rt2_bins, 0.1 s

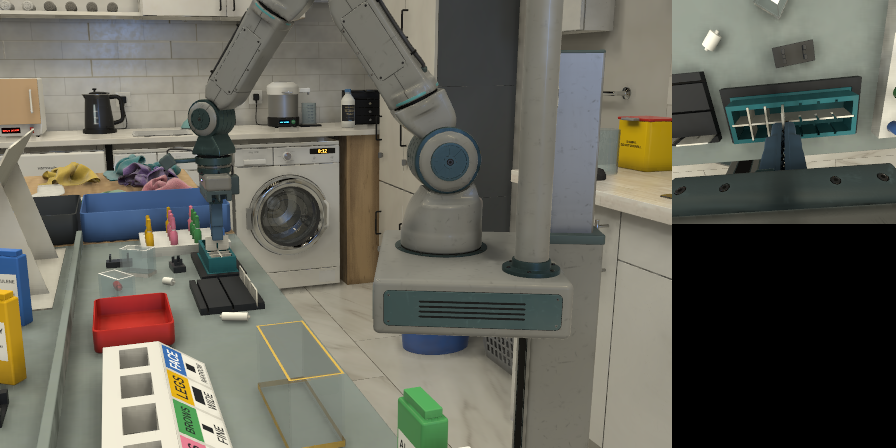R 489 -48 71, 0 -1 -100, 40 -92 1, 1. Base. Camera 110 1258 381, 11 -97 -21, -99 -11 -1

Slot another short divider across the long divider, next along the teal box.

0 128 128 126 128 128 128 254 128 128 128
